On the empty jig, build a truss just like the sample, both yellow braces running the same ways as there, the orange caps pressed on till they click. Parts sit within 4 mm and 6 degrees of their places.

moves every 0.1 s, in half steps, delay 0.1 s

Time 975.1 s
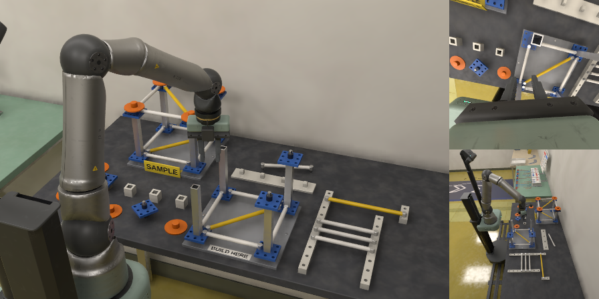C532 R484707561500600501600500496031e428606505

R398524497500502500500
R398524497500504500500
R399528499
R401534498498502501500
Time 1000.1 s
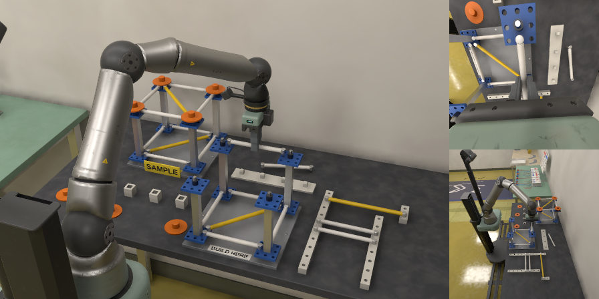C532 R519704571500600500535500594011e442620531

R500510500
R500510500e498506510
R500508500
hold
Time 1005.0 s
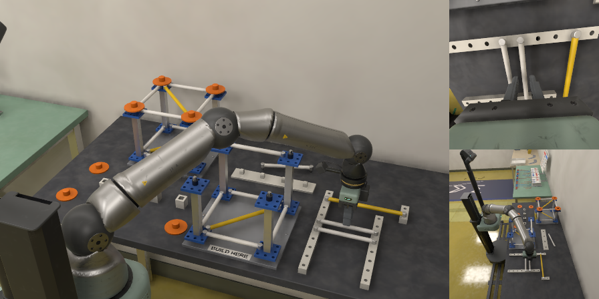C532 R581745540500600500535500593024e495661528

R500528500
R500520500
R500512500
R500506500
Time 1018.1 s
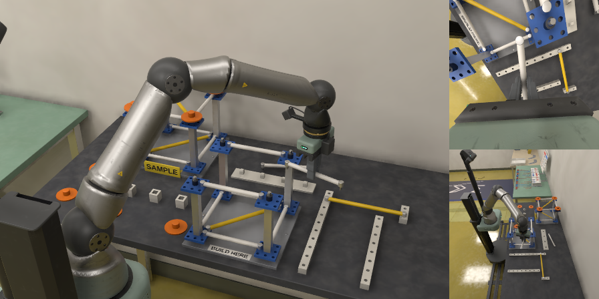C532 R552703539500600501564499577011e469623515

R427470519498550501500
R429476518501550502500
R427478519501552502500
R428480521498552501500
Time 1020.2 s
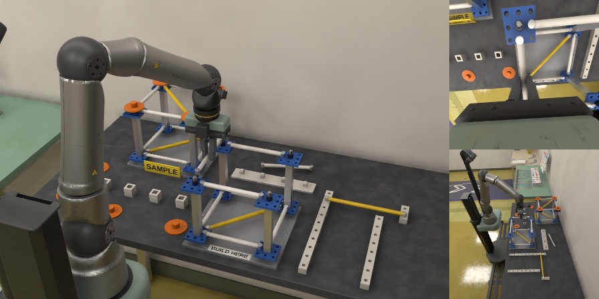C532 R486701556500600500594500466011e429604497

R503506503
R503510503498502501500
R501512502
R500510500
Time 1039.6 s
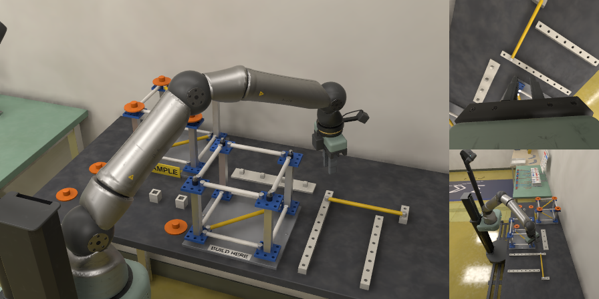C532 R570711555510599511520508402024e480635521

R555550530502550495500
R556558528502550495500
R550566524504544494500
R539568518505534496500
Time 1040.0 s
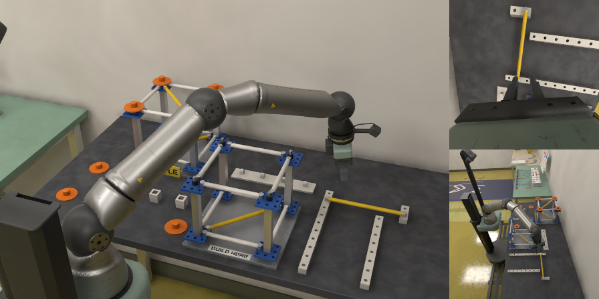C532 R582723562517598506482509402024e488650528

R524554509503520497500
R512534503
R503514501
hold
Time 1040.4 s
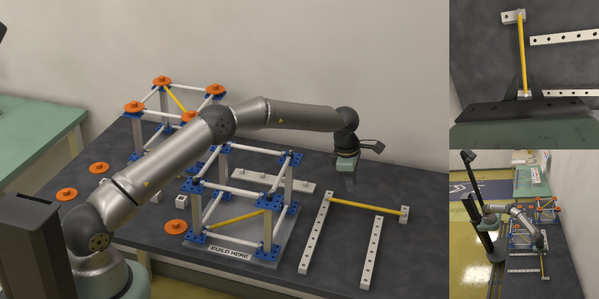C532 R588734564520598505466512407024e492661531

R500500500500500500500
hold
hold
R503514501
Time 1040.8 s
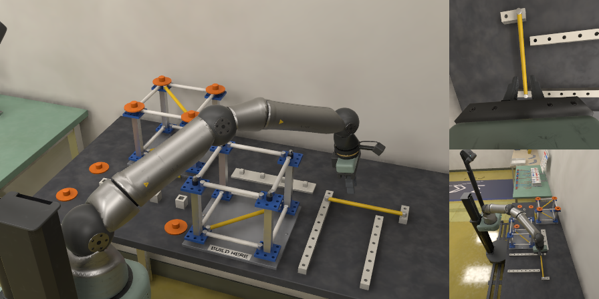C532 R588735564520598505466512407024e493661531

R507528501
R511540500500502500500
R512546501
R510548502
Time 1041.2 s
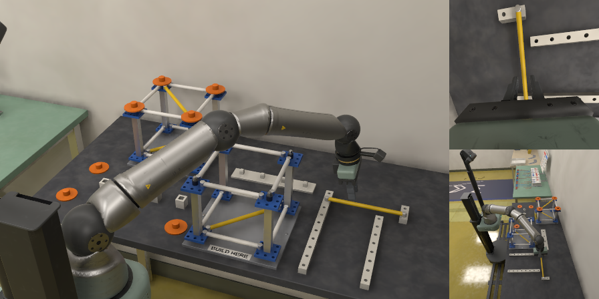C532 R590742564520598505465512407024e494665531

R510542502
R507532501
R505524502
R503514501
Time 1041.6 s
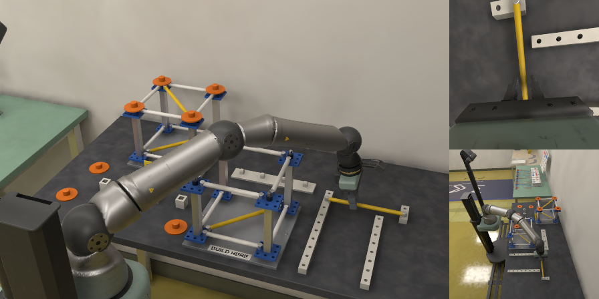C532 R591750565520598505465512407024e497672531

R502508499
R500502500
hold
hold
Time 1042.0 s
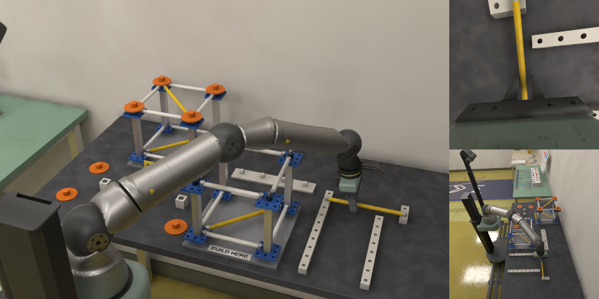C532 R592752565520598505465512407024e498673531

R500500500500500500476
hold
hold
hold
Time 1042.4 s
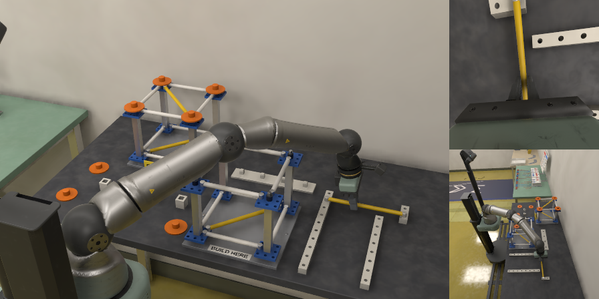C532 R592752565520598505465512407011e497673531

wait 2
R500488500
R500472500
R493448499500504500500
R485428496500508500500
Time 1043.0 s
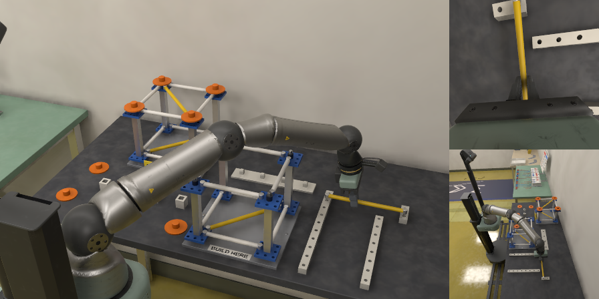C532 R592747565520598505465512407011e497672531

R476412495500512500500
R471404493501516502500
R464404492501518502500
R455408492499520503500
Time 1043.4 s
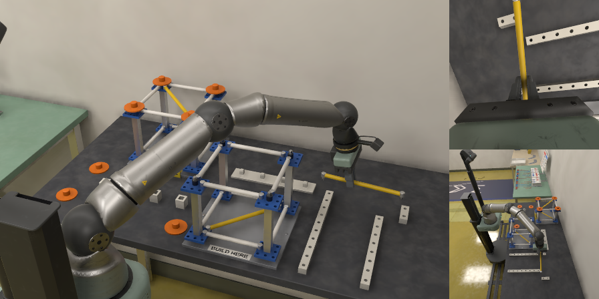C532 R586728563520598503455512411011e491658531

R446412491499522503500
R441416491498522501500
R430424489498522501500
R422434491499524503500e424436505
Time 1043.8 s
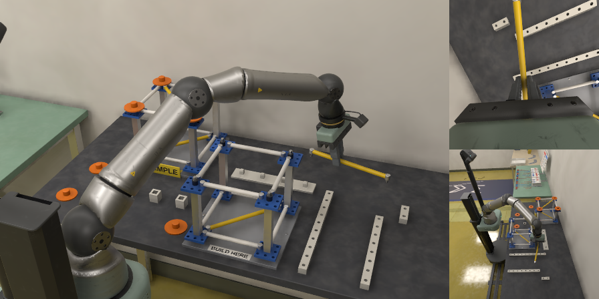C532 R573708562520598500441512420011e479642531

R415444490501526502500
R410456489498526501500
R405468487498524501500
R399478490498524501500
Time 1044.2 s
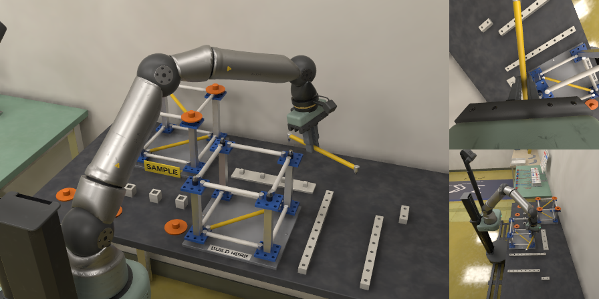C532 R554697559519598496427512433011e461628531

R397484489498524501500
R397490490498522501500
R397494489498520501500
R397496490499520498500
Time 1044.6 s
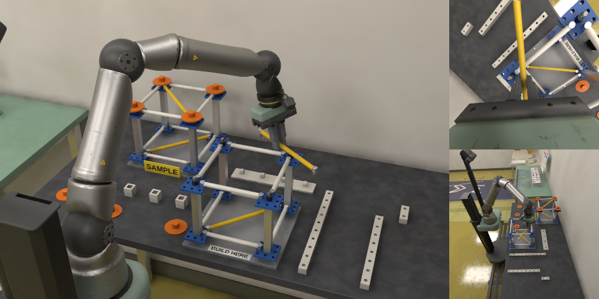C532 R531694557518598492416511447011e443616525

R400502491499518498500
R409508492498514501500
R436522493498508501500
R463532495498504501500
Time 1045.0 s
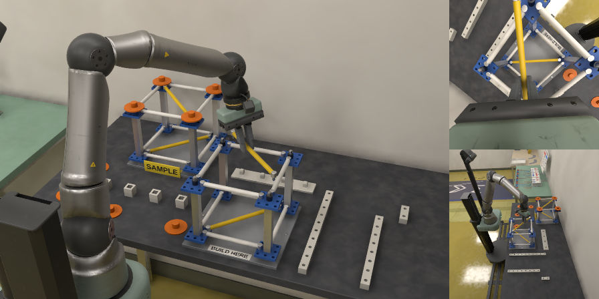C532 R510695555518598490410512457011e429609514

R485534500
R496528500500502500500
R500516500
hold
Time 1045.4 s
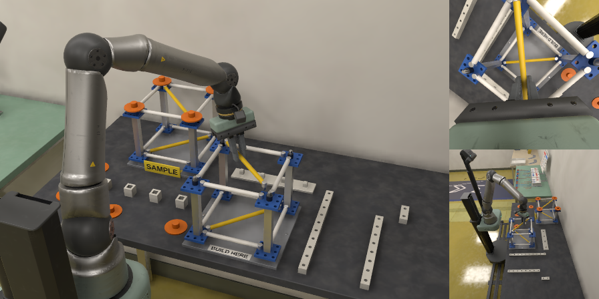C532 R507701554518598489410512459011e427609514

hold
R500500500
R501504502
R501506502
R501508502
R498510501
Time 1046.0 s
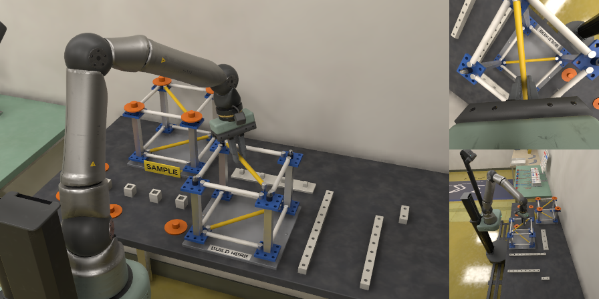C532 R507702554518598489410512459011e428609515

R498512501
R500512500
R502510499
R500510500
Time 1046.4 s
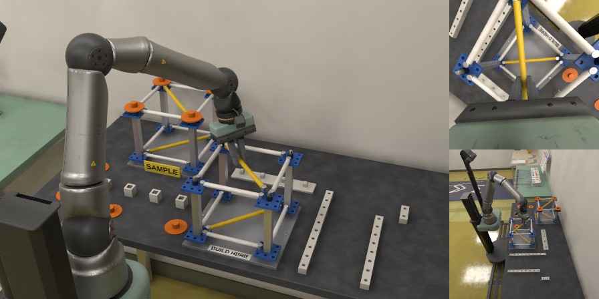C532 R507705554518598489410512459011e428610516

R500512500
R500510500
hold
hold
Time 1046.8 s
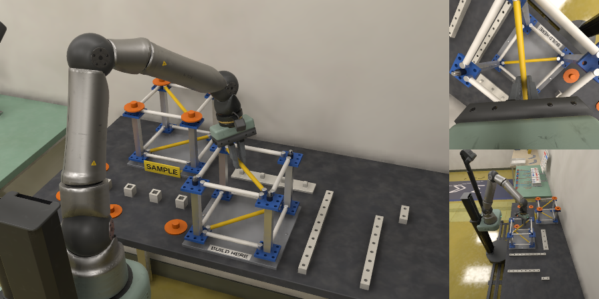C532 R507707554518598489410512459011e428610517

R500500500
hold
hold
hold
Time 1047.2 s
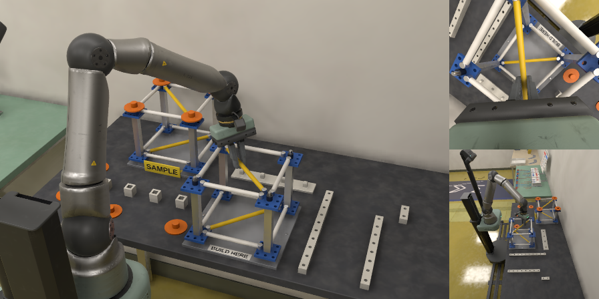C532 R507707554518598489410512459011e428610517

R500500500500500500515
R500500500500500500513
hold
hold
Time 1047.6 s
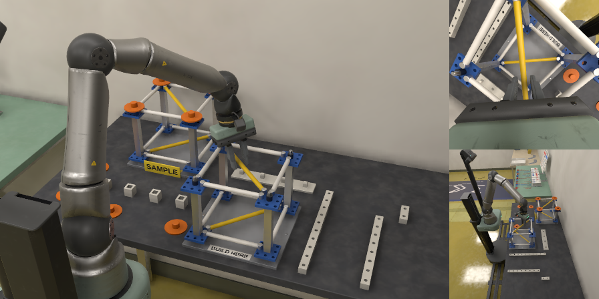C532 R507707555518598489410512459024e428610517

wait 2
R498492501
R495480502
R485466505501500502500
R469460505501498502512
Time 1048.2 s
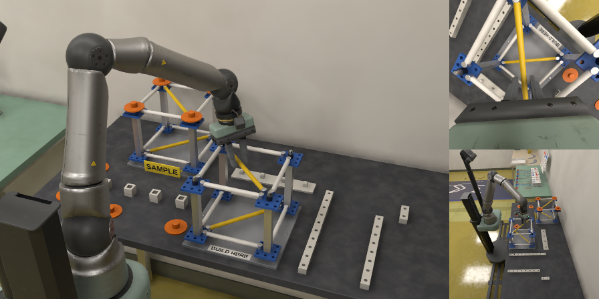C532 R507705555518598489410512459024e427609516

R443468503499500503500
R418482503
R406494504497500503500
R400502502498500505500
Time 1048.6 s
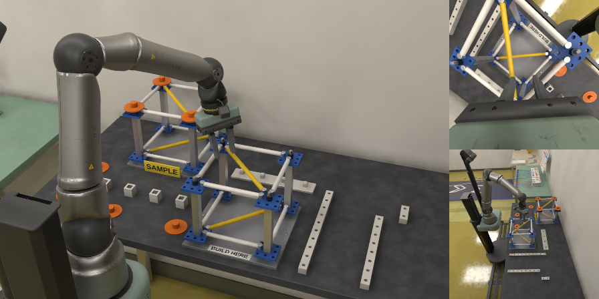C532 R495698556516598489410510459036e424606505

R402514500498500505500
R407528497498500505500
R419548494498500505500
R433564492498500505500
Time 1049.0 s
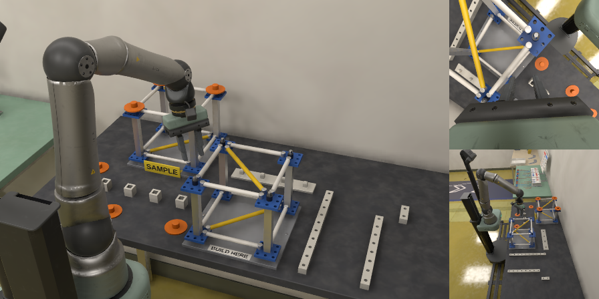C532 R473701556513598488409507458036e423603494

R449580489496500506500
R464590487
R478596485498500505500
R490594482
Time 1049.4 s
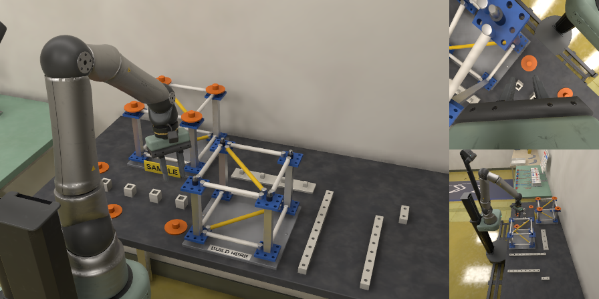C532 R461718554510598485409503458036e420604500

R498588486499500503500
R501574488
R501552493501500502500
R502530495
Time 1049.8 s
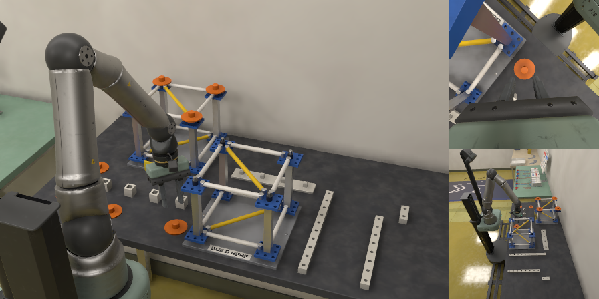C532 R460738550508598484409500458036e417610517

R500514496
hold
R500500500
hold
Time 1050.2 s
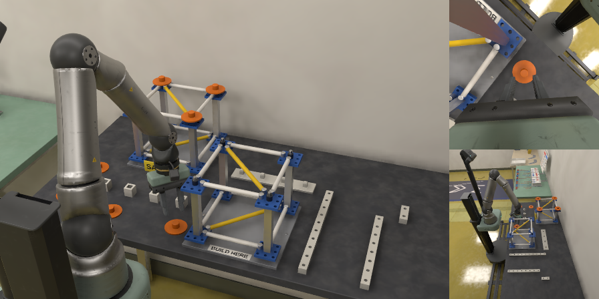C532 R460742549507599484409500458036e418611521

hold
R502508499
R502518499
R501528497
R502532495
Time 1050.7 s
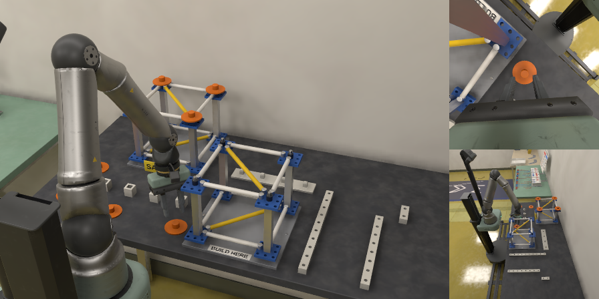C532 R460744549507598484409500458036e418612523

R502530495
R503526497
R500522496
R501516497
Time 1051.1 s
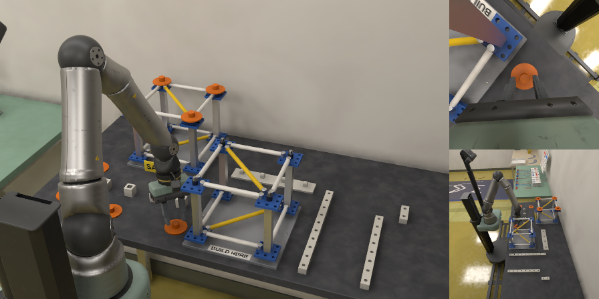C532 R461751548507598484409500458036e420615529

R501510497
hold
hold
R500500500500500500464
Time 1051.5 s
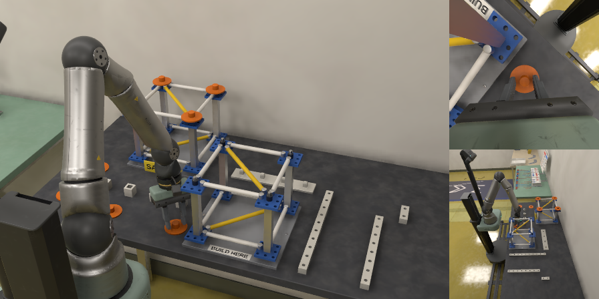C532 R461753548507599484409500458036e421617531

hold
hold
hold
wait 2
R500486500
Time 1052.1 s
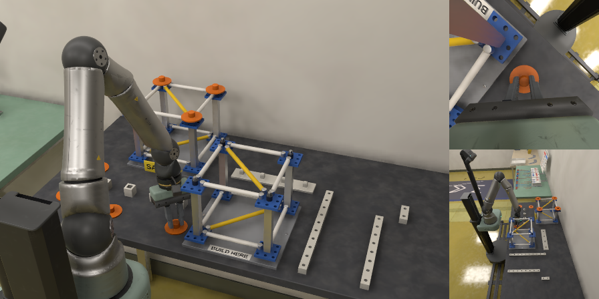C532 R461753548507599484409500458021e421617531

R499470503
R496444506
R496420511
R495402513
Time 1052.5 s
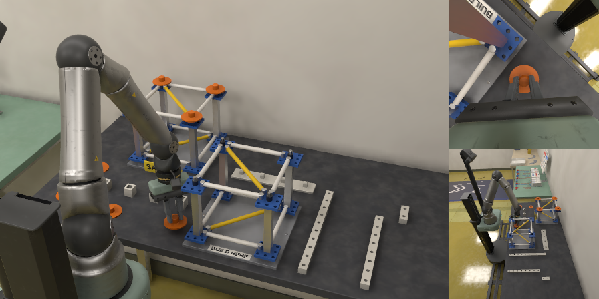C532 R461746549507599485409500458021e419613524

R496394517
R504392518
R513394519
R528398518
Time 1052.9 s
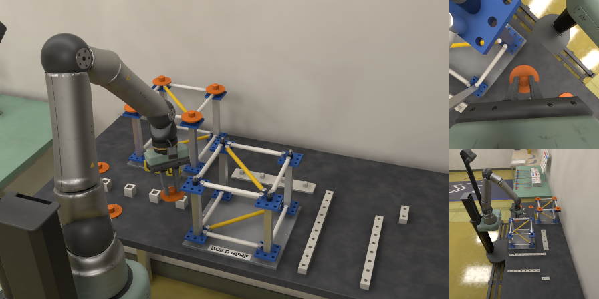C532 R460723552507599485409500458021e419605504

R545402517
R564414516
R579428516
R592446514
